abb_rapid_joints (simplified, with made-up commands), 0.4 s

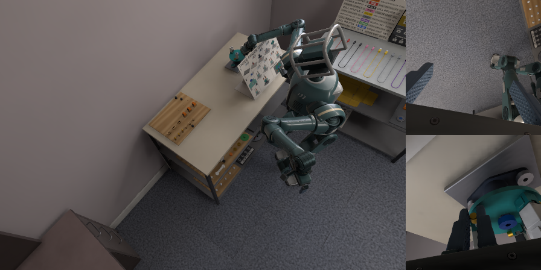R joints 89 123 -102 113 61 -68 73, 208 -654 113, 12 -41 -91, 97 25 1, 11. L joints 104 -7 62 100 69 115 79, 314 475 379, 0 0 -100, 0 -100 0, 110. Torso joints 372. Base. Camera 650 829 1548, 2 -52 -85, -97 21 -15
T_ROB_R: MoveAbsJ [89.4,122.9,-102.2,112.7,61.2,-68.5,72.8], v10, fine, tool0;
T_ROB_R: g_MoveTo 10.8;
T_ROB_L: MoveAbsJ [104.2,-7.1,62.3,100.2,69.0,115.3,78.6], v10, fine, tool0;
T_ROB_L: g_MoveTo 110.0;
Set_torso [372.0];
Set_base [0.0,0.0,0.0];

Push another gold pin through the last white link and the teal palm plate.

T_ROB_R: MoveAbsJ [89.4,121.9,-102.4,111.7,61.5,-69.0,73.9], v10, fine, tool0;
T_ROB_R: g_MoveTo 6.8;
